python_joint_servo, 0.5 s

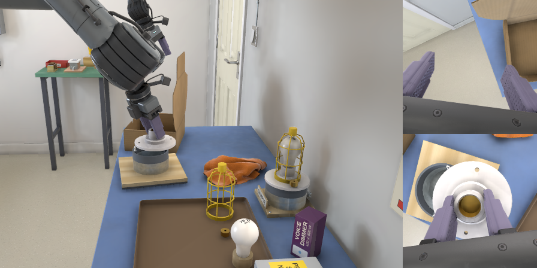R joints 46 26 -92 114 -56 -60 -64, 308 3 169, 31 23 -92, 60 -80 0, 39. L joints 8 116 -56 127 -15 -16 -106, 325 523 309, 43 9 -90, -48 -82 -31, 94. Torso joints 785. Base. Camera 336 -1039 549, 10 93 -35, 100 -10 3
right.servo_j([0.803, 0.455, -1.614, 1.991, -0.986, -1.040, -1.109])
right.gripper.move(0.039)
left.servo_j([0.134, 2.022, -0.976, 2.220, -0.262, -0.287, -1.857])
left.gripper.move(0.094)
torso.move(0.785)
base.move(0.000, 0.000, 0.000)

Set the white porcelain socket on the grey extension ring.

right.servo_j([0.726, 0.225, -1.600, 1.817, -1.101, -1.173, -0.877])
right.gripper.move(0.029)
left.servo_j([0.134, 2.021, -0.976, 2.220, -0.261, -0.286, -1.858])
